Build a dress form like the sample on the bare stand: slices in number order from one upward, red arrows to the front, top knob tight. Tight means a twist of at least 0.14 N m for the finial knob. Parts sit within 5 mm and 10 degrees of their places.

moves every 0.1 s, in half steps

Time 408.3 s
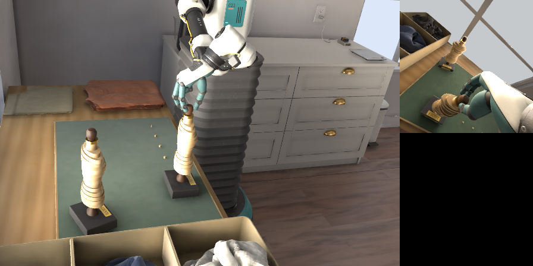C529 R504631527500600500405500470019t514526624i525559626m506562626r490542556l478542551e521620607

R504498505501388497500t500493499i501511499m500509499r500499502l500499501
R504498503500382500500t501496500i500511499m500508499r500499504l500498504
R503498501500382500500t501500500i498510499l501497504
R503496501500382500500i498503501m500501500r500499507l501498505
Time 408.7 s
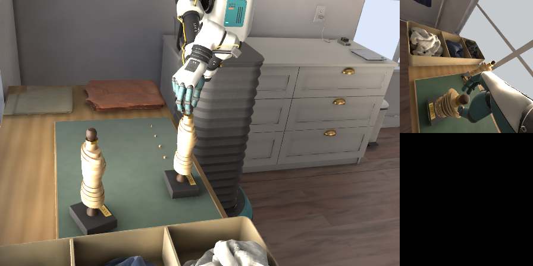C529 R505632527500600501449501414034t514521624i526569625m506571625r490541559l478541553e511631612

R502496504499382498500i499499501m500499500l500500503
R502496504499382498500m500498500l500500503
R503496505499382498500t500501500r500500502
R503494505499384498500l501499502
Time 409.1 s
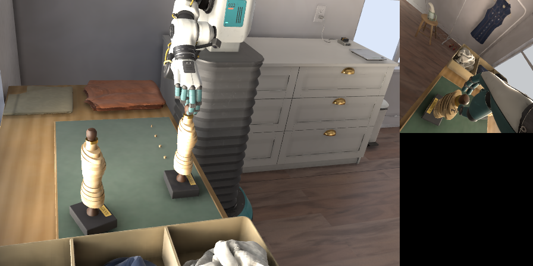C529 R505632527499600501535502406032t515523624i524570626m506570625r490540565l478539558e493631611

R503494505499382498500r500500501l501500502
R502496504501384497500
R502496504501388497500
R502494504501392497500
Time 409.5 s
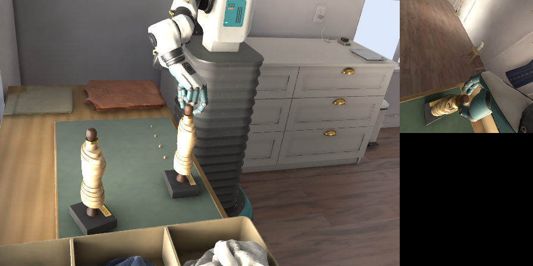C529 R505632528499600501591502459031t515524624i524570626m506570625r490540566l479539559e486620605

R503492505499424498500
R503494505
hold
R500496504500500500500
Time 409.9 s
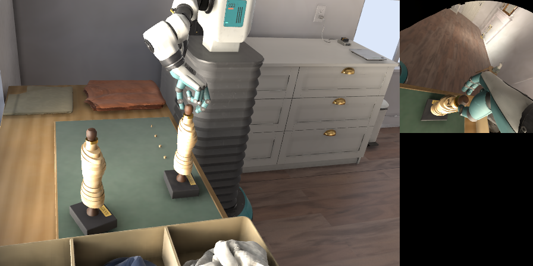C529 R505632528499600500600501491032t515523624i524570626m506570625r490540566l479539560e489611600

hold
hold
Rt500505500i500494500m500495500
hold
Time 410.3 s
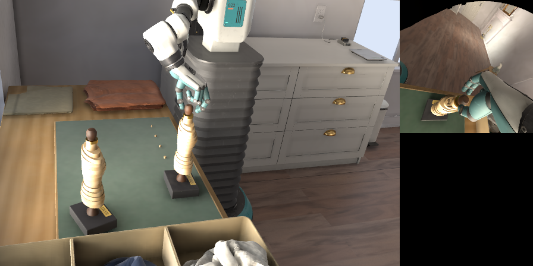C529 R505632528500600500600501491030t515524624i524569626m506569625r490540566l479539560e489611600

Rt500499500i500494500m500495500
Rt500499500i500494500m500495500
R502496504498502501500i500494500m500495500
R502496504i500494500m500495500
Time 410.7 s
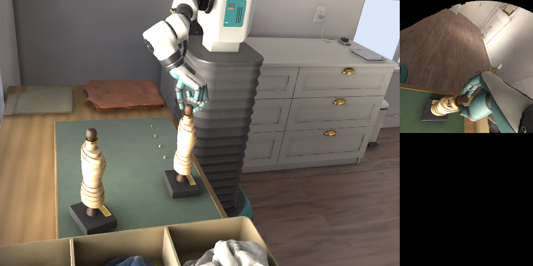C529 R505631528499600500600501491023t515523625i524560626m506562625r490540566l479539560e489611600

Ri500493500m500495500
Rt500504499i499497499m500499499
R499498503500514500500t501514497i498494497m500495497r500500499l500500499
R499498503500544500500t502523494i497490495m499491495r500500497l500500497
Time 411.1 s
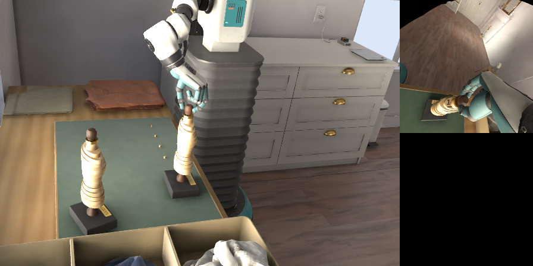C529 R505631528499600500599501490020t515523624i524557626m506560626r490540566l479539559e488612601

R501496502500570500500
R501496502500584500500i498490496r500500497
R503496501500586500500t502518495i498491497m500492497r500500497l501501498
R503496501500586500500l501501498
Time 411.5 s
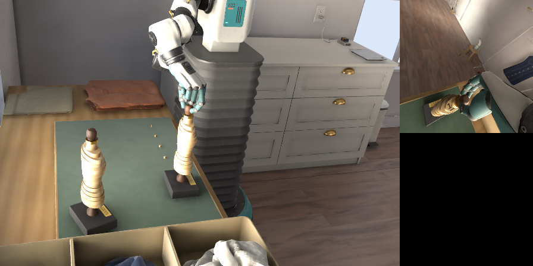C529 R505632528499600500580501440018t514526624i524558625m506560625r490540562l479539556e485624607

R501496502500586500500t503520494i498489496m500491496r500500497l501501498
R501496502500586500500i498489496r500500497l500500498
R502496504501586502500t503524493i498488495m500489495l500500498
R502496504501586502500t503525492i497487495m500488495r500501497l500500498
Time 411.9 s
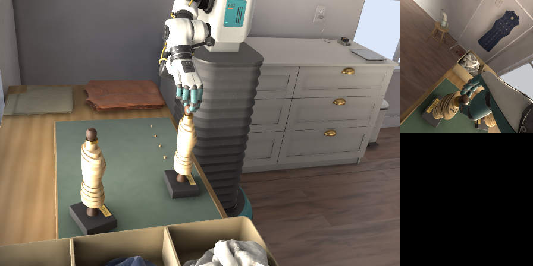C529 R505631527500600500541500409018t514527624i524558626m506560625r490540559l479540554e493632612

R502496504502586499500l500501498
R502496504502586499500m499487494
R502496504503586501500r499501499l500501499
R502496504501586502500
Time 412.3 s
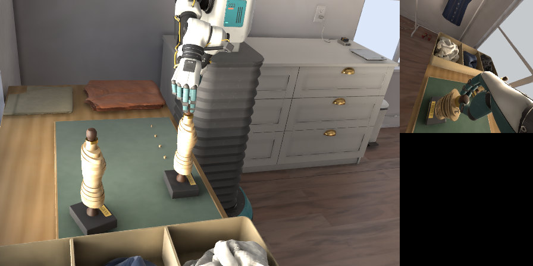C529 R505632527501600501476501403017t513527624i524558626m506561625r490541557l478541552e507633612

R502496504501586502500
R502496504500586500500m499487494r500502499
R503496505502586499500
R503496505502586499500
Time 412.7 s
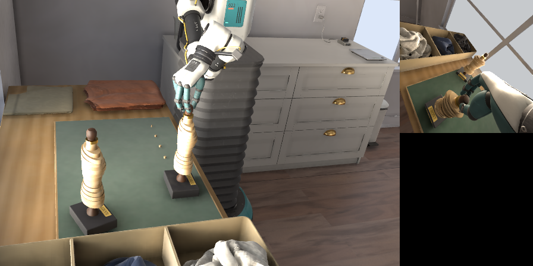C529 R504632527502600499427501432017t513527624i524558626m506561625r490543556l478542551e517628610

R502496504503586501500
R502496504503572501500
R503494505500542500500
R504494505500514500500
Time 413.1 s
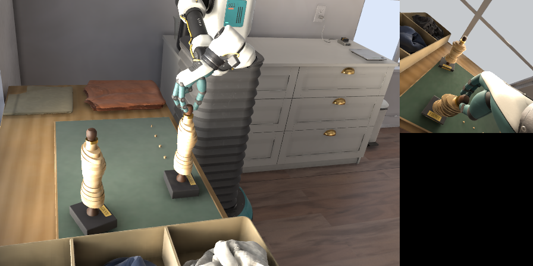C529 R504632527501600499404500472017t513527624i524558626m506561625r490543556l478542551e521619606

hold
hold
R504496505504498498500t503520494i498490496m500490495
R504496505504490500500t501508499i499496499m500496499
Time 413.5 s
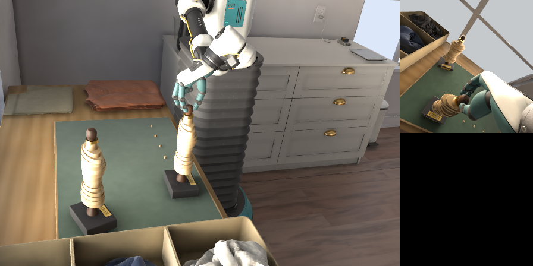C529 R504632527501600499404501473017t513527624i524558626m506561625r490543556l478542551e521619606

R504496505504454500500t500499500i500501500m500501500
R504498505502414499500t500497500i500503500m500503500
R504498505502388499500t500495500i500504500m500504500
R504498503500382500500t501493500i500511499m500508500r500499502l500499503
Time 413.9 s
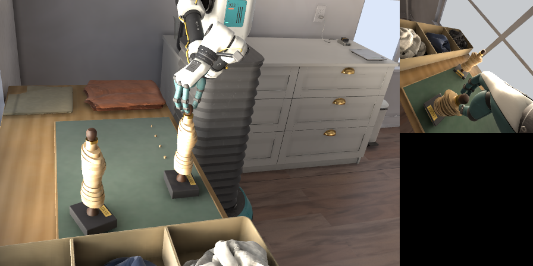C529 R504632527500600501433501425026t513524624i525563626m506565626r490543556l478542551e517627610

R503496501500382500500t501498500i500511499m500507500r500498506
R503496501500382500500t501501500i499508499m500504499r500498504l501498506
R502496504499384498500i499501500r500497504
R502496504499382498500t501502500m500499500r500498504l500500503
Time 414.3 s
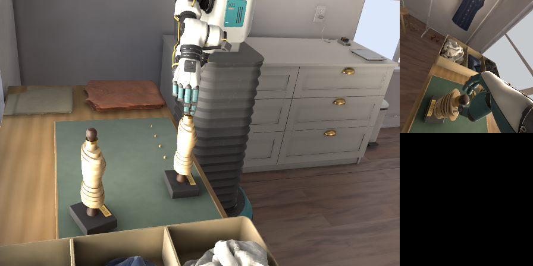C529 R505632527499600501506501400033t514523624i524572625m506570625r490540561l479539557e503633612

R503496505499382498500i500498500l500500502
R503496505499382498500l500500502
R503496505501384497500r500501502
R502496504502384499500
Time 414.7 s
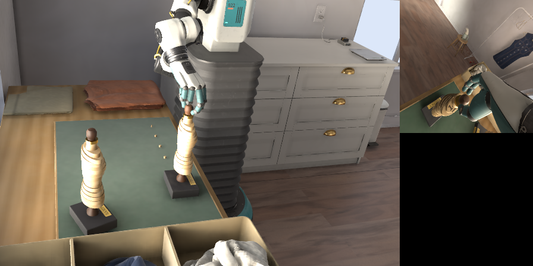C529 R505632528498600500575501434031t515524624i524570625m506570625r490539565l478539559e487627609

R502494504501386497500
R500494504501392497500
R501494506499426498500r500500501
R503494505499466498500
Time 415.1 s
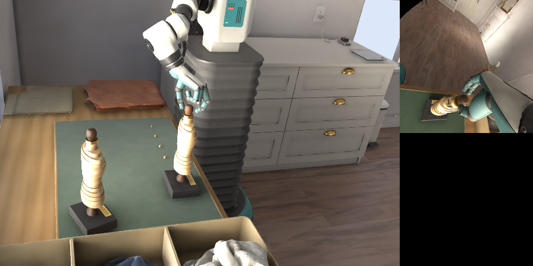C529 R505632528499600500599501489032t515524624i524570625m506570625r490540566l478539559e488612601

R501496506500492500500
hold
hold
Rt500505500i500496500m500495500
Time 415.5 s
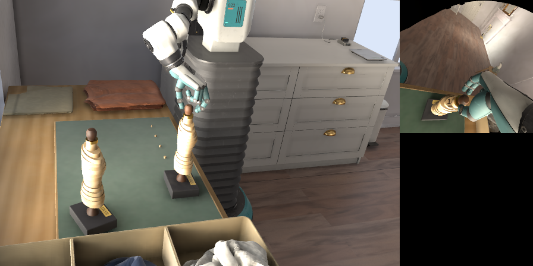C529 R505631528499600500600500491031t515524624i524570625m506570625r490540566l478539559e488611600

hold
Ri500496500m500495500
R504496503498502501500t500499500i500496500m500494500
Ri500496500m500495500
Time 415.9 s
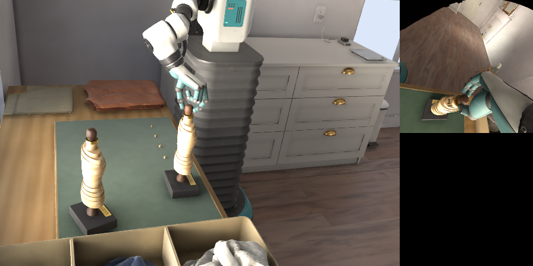C529 R505631528499600499600501490024t515525625i524565625m506563626r490540566l478539559e488612600

R504498503i500496500m500494500
Ri500495500m500497500
Ri500496500m500500499
R499496503500514500500i500495500
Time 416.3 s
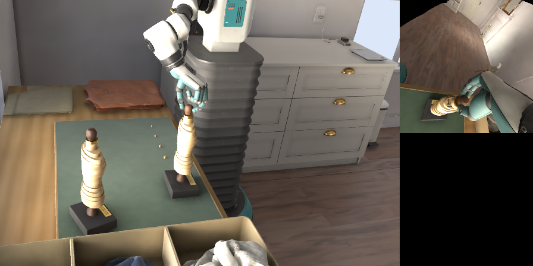C529 R505631528499600499599501490022t515523625i524560625m506560626r490540566l478539559e488612600

R499496503500544500500i500495500
R499498503500570500500t500506499i499499499m500497499
R499498503500584500500t501512497i499496498m500494498r500501498l501500499
R501496502500586500500t501519495i498493497m500491497r500500497l501500497
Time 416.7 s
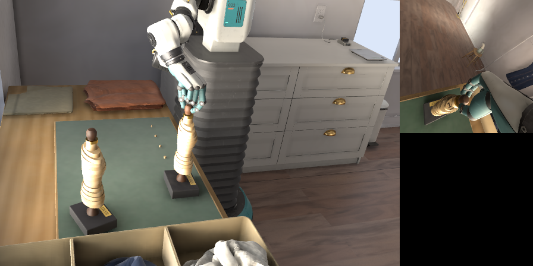C529 R505632528499600500584501446019t515527624i524559625m506561625r490540565l479539559e485621606

R503496501500588500500t502520494i498491497m500489496
R503496501500586500500t502521493i498490496m499488495r500500497
R501496502500586500500t503524493i498489496m499487495r500500497l500500498
R501496502500586500500t502522493i498490496m499488495l500500498
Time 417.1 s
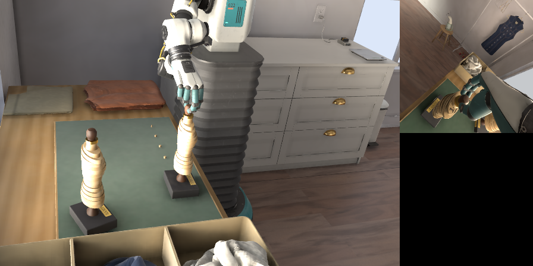C529 R505632527500600500540500409017t515528624i524558625m506561625r490540562l479540556e490630611

R501496502501586502500t502519495i498492497m500490496r500500497l500500498
R501496502501586502500t502522493i498490496m500488495r500500497l500501498
R499496503501586502500t503525492i497489496m499487494l500501498
R500496504500586500500r500501498l500501498
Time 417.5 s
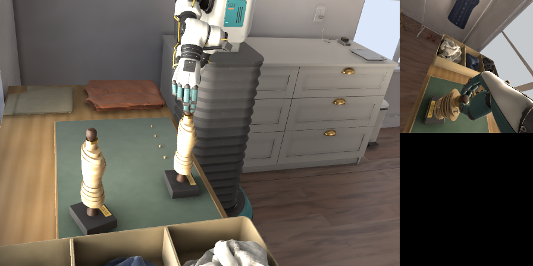C529 R505631527500600500483500401017t515528624i524559625m506561626r490540559l479541553e504633613

R500496504500586500500r500501498l500501498
R500496504502586499500
R499496503503586501500
R499496503503586501500r499501499l500501499
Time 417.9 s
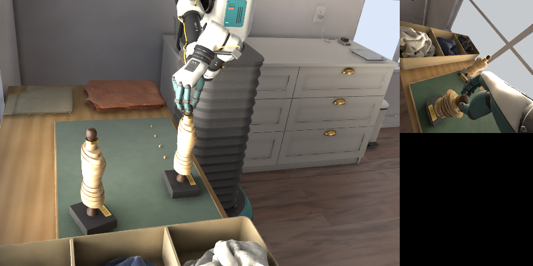C529 R504632527501600500432501427017t515528624i523559625m505561625r491541557l478541551e515629611

R502496504501586502500
R502496504500586500500t502521493i499489496m500488495r499502499
R502496504500572500500t502518495i499491497m500490496
R502496504500542500500t502520493i498490496m500489495
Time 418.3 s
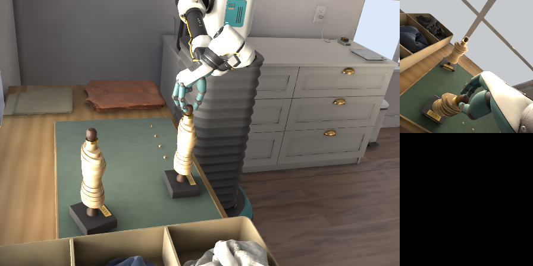C529 R504632527501600500404501471017t515528624i524559625m505561626r490542556l478542551e521620606

Rt502523492i498489495m500487494
Rt502520493i498490496m500489495
Rt501516495i499492497m500490496
Rt501514496i498493498m500492497
R503496505t500506499i499497499m500497499
R503496505501494502500t500499500i500501500m500501500
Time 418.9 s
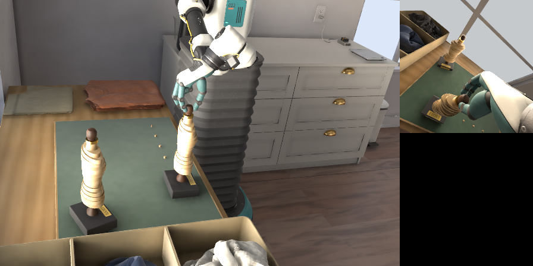C529 R504632527501600500404501473018t515528624i524560625m505561626r490543556l478542551e521619606

R503498505501460502500t500497500i500503500m500503500
R504498503500418500500t500495500i500504500m500504500
R502498504499390498500t500494500i500509499m500508499r500498503l500500502
R501496502500382500500t500498500i500509499m501508499r500498506l501498505
